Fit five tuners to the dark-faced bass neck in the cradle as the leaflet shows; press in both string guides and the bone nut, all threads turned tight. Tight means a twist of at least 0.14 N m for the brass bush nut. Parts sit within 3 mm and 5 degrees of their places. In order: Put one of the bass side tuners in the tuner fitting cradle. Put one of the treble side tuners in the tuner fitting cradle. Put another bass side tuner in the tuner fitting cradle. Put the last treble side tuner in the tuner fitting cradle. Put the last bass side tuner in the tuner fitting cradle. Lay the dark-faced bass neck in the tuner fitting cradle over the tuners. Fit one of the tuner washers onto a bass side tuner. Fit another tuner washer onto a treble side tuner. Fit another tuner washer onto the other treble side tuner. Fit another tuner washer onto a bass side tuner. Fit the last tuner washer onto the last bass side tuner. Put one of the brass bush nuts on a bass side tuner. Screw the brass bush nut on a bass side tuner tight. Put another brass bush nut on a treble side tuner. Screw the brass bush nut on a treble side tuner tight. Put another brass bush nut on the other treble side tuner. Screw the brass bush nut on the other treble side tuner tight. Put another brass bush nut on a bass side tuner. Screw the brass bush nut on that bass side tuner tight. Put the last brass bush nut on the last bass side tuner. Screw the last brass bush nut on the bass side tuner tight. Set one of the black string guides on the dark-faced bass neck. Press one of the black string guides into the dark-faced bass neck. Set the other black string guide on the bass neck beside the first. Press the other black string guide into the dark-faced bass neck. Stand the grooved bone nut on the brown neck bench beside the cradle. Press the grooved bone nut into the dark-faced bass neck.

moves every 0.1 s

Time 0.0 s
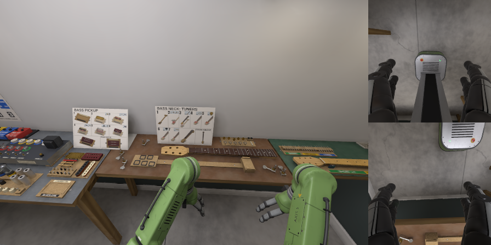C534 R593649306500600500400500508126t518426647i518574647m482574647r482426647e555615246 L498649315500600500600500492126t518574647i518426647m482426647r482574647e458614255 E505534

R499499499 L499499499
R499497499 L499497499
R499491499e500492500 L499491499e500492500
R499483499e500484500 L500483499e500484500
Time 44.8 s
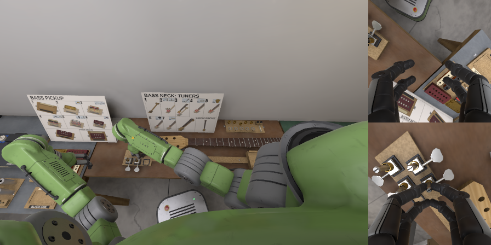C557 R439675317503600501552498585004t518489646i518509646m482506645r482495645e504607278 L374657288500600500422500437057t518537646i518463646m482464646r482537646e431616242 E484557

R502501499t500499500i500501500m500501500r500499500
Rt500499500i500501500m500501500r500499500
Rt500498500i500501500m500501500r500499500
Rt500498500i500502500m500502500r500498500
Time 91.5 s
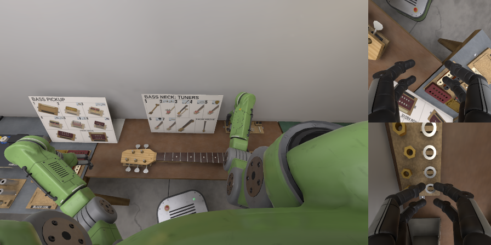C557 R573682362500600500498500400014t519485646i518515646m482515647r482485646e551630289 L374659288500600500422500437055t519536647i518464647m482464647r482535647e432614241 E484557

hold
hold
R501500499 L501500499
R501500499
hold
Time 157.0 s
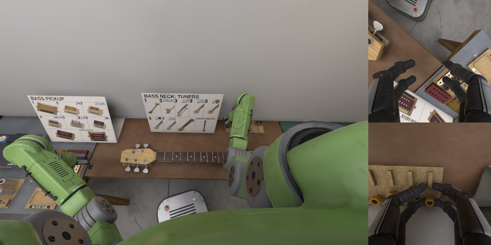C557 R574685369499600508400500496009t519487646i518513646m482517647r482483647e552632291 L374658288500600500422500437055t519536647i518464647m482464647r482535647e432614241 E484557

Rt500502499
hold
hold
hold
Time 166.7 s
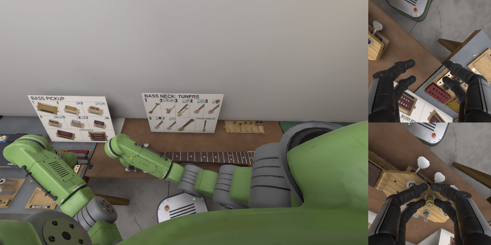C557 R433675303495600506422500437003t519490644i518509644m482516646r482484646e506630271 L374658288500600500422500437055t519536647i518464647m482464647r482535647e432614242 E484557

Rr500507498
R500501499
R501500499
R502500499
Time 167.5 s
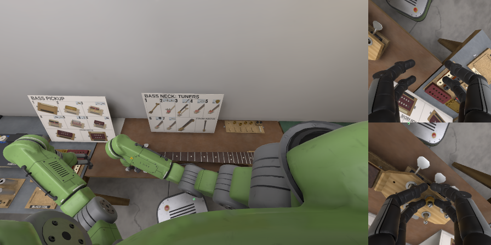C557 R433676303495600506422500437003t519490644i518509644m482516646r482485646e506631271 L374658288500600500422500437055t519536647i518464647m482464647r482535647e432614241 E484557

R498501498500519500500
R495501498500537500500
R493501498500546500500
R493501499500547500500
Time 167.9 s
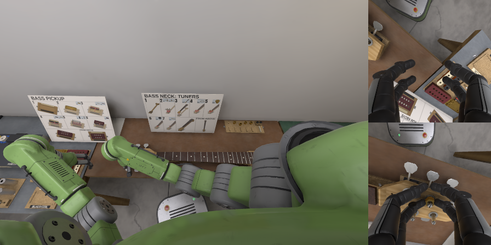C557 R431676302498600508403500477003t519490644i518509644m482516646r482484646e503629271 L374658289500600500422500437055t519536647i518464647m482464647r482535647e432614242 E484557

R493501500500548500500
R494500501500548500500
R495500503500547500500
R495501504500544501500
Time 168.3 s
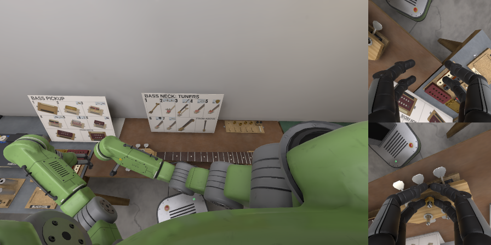C557 R428677302503600507407500537003t519490644i518509644m482515646r482484646e497626273 L374658289500600500422500437055t519536647i518464647m482464647r482535647e432614242 E484557

R498500503500528501500
R501500501500511500500m500493498
hold
hold
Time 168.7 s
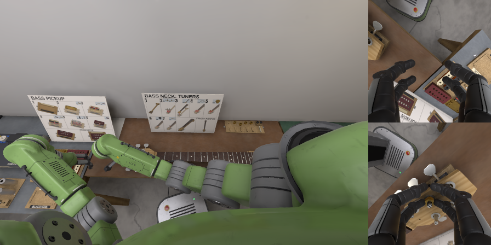C557 R427677303506600506425500566003t519490644i518509644m482515646r482484646e496625274 L374658289500600500422500437055t519536647i518464647m482464647r482535647e433614242 E484557

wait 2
Rt500499500
R502499499t500496501i500504501m500497499r500504499
R502494499t500493502i500508502m500502501r500499500
R502489500500498501500t500492502i500510502m500504501r500497501
R503486499500490501500m500504500r500496500
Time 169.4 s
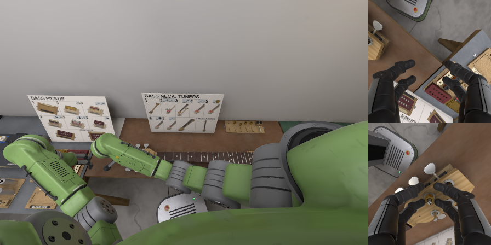C557 R427674303505600506423500564018t519482646i518517646m482518647r482482646e496625273 L374658288500600500422500437055t519536647i518464647m482464647r482535647e433614241 E484557

R504487497500481500500m500503500
R506491498500474499500
R507496500501468499500
R508499501501459499500
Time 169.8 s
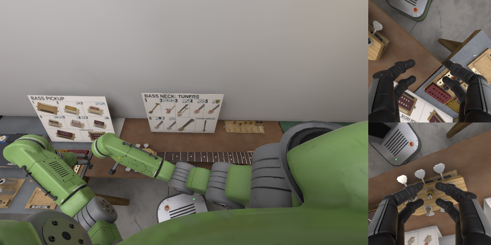C557 R429671303502600509404500527022t519481647i518519646m482520646r482480646e498626273 L374658288500600500422500437055t519536647i518464647m482464647r482535647e432614241 E484557

R507499502501450500500
R507499503502446500500
R506499504502445501500r500501500
R504500504501445501500
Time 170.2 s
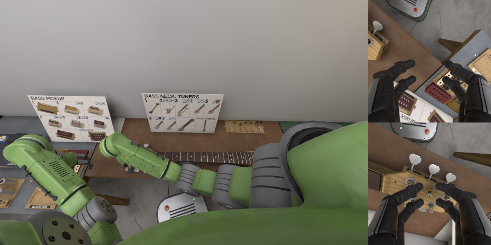C557 R431671304494599509413500451022t519481647i518519646m482520646r482480646e504628271 L374658288500600500422500437055t519536647i518464647m482464647r482535647e432614241 E484557

R502499505501444501500
R500499505501444501500
R500499503501445501500
R499499502501445501500
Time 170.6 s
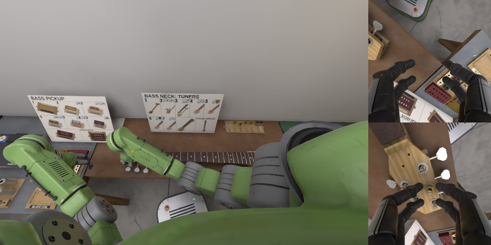C557 R430671306488599504467500406022t519481647i518519646m482520646r482481646e506628273 L374658288500600500422500437055t519536647i518464647m482464647r482535647e432614241 E484557

R498499501501444502500
R498499500500444502500
R498499498500445502500
R499498497500445501500
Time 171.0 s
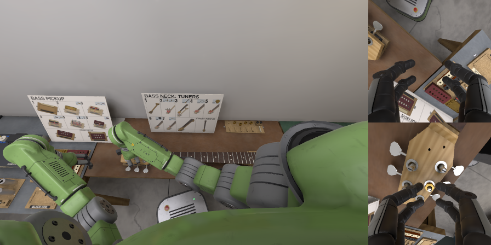C557 R429671306487599493546500411022t519481647i518519646m482520646r482481646e504626276 L374658288500600500422500437055t519536647i518464647m482464647r482535647e432614241 E484557

R500498496499445501500
R501498495499444501500
R502498495499444501500
R504498495499445501500
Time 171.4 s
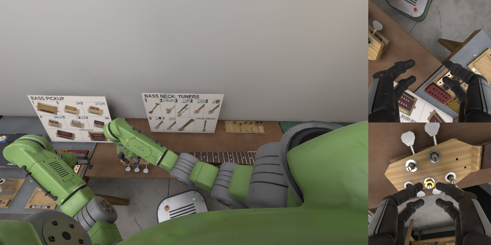C557 R429670304497599484599500483022t519481647i518519646m482520646r482481646e500620279 L374658288500600500422500437055t519536647i518464647m482464647r482535647e432614241 E484557

R506499495498445500500
R507498497498444500500
R507498499499444500500
R507499501499445500500
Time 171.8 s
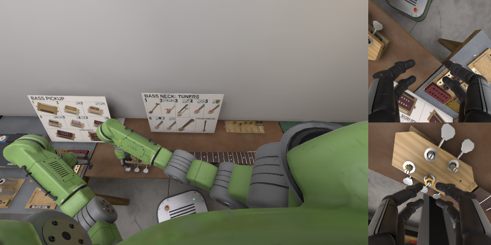C557 R432670303511598485580500560022t519481647i518519646m482520646r482481646e495614279 L374658288500600500422500437055t519536647i518464647m482464647r482535647e432614241 E484557

R506500503499445499500
R505504505500444499500
R504509505500448499500
R503512502500467499500
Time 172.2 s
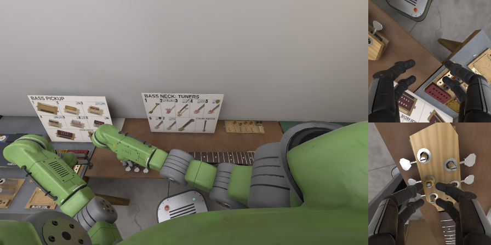C557 R434673306521598496517500599022t519481647i518519646m482520646r482481646e493609278 L374658288500600500422500437055t519536647i518464647m482464647r482535647e433614241 E484557

R502512501500488500500t500503500i500498500m500498500r500502500
R501508500t500505500i500496500m500495500r500504500
R501503500t500505500i500496500
Rt500501500i500496500m500495500r500504500
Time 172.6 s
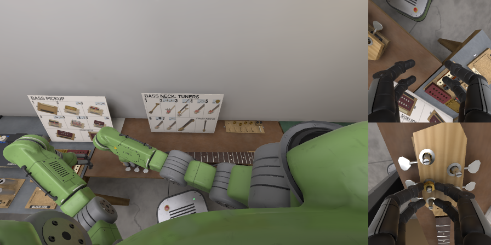C557 R434676306521598497512500599017t519484647i518517646m482516646r482484646e492610278 L374658288500600500422500437055t519536647i518464647m482464647r482535647e432614241 E484557

Rt500503499i500498499m500498499r500502500
Rt500507497i500492497m500493497r500507497
Rt500512495i500486494m500487494r500512494
R501499499500504500500t500512495i500484493m500487494r500513494
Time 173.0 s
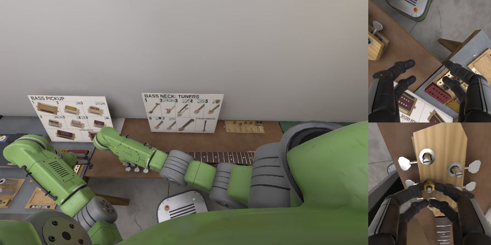C557 R434676306521598497513500599014t518485646i518515646m482507643r482493642e493610278 L374658288500600500422500437055t519536647i518464647m482464647r482535647e432614241 E484557

R500499497500524500500t500513495i500484494m500491496
R499499495500547500500m500494498r500506498
R498499494500558500500t500512496
R496499494500560500500
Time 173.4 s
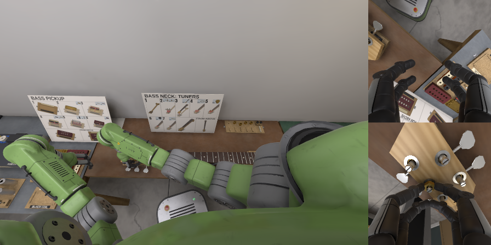C557 R433676303515598485572500570014t518485647i518515646m482506643r482494643e493612280 L374658288500600500422500437055t519536647i518464647m482464647r482535647e432614241 E484557

R495499496500560500500
R495500497500560500500
R495500499501560500500
R495500500500560500500
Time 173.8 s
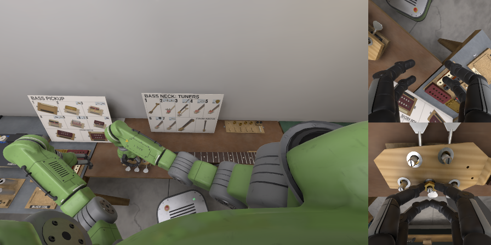C557 R429676302498598480599500489014t518486647i518516646m482506643r482493643e498619280 L374658288500600500422500437055t519536647i518464647m482464647r482535647e432614241 E484557

R495500501500560500500
R496500503500560500500
R496500504500561500500
R497500505500561500500
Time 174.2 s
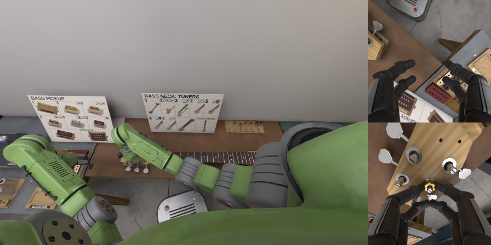C557 R427676304484598487564500423014t518486647i518516646m482506643r482494643e505626277 L374658288500600500422500437055t519536647i518464647m482464647r482535647e432614241 E484557

R499500506500560500500
R500500506500560500500
R502500506500560500500
R503500506500560500500
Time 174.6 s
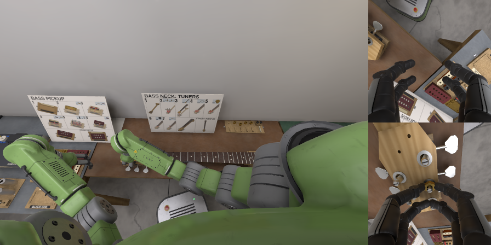C557 R426676307480598504481500402014t518486647i518516646m482506643r482493643e507629273 L374658288500600500422500437055t519536647i518464647m482464647r482535647e432614241 E484557

R505500506500560500500
R506500505500560500500t501510496i499484494m500495498r500505498
R506500504500560500500
R507500502500561500500
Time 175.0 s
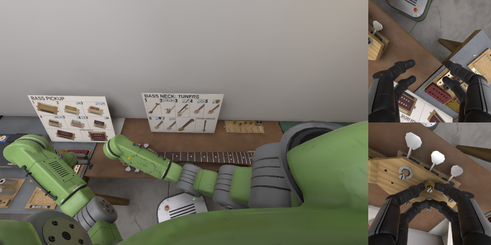C557 R428676310493598519408500462014t518486647i518516646m482506643r482493643e505629271 L374658289500600500422500437055t519536647i518464647m482464647r482535647e432614242 E484557

R508500501500560501500
R508500500500560501500
R508500498500560500500
R507499497500557500500t500508497i499488496m500496499r500504499
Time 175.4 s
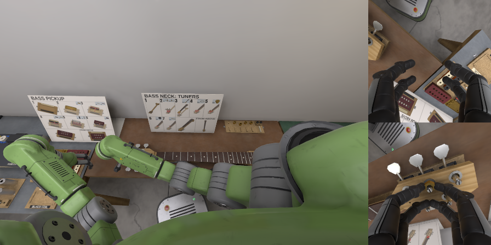C557 R432676310510598518411500547014t518486647i518516646m482506643r482493643e498626273 L374658289500600500422500437055t519536647i518464647m482464647r482535647e432614242 E484557

R504495497500536500500t500503499i500496499m500499500r500501500
R502491499500510500500t500499500i500501500m500501500r500499500
R499488501500480501500i500501500
R497489502500457501500t500499500i500502500m500502500r500498500
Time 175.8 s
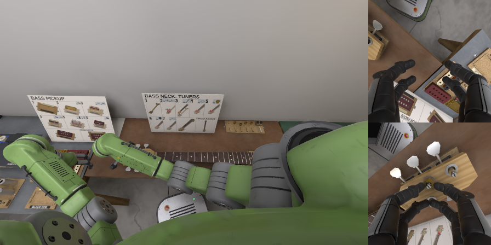C557 R432672310509598518412500547016t518484647i518516647m482507643r482492643e497625273 L374658288500600500422500437055t519536647i518464647m482464647r482535647e433614241 E484557

R496494501500446500500t500497500i500504500m500506501r500495501
R495498500501444500500t500496500m500509502r500492502
R494500499501444500500m500509502r500492502
R494500498500445500500m500507502r500493502
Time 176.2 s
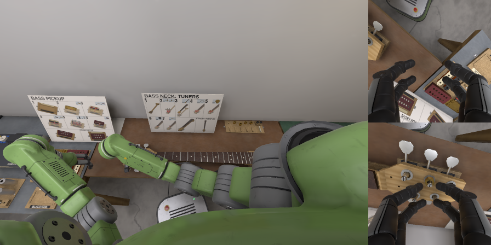C557 R428672310493598520406500467023t518480647i518520647m482516645r482484645e503627272 L374658288500600500422500437055t519536647i518464647m482464647r482535647e432614241 E484557

R495499496500445500500
R496499495500445500500m500503501r500497501
R498500494500444500500
R499499494500444500500
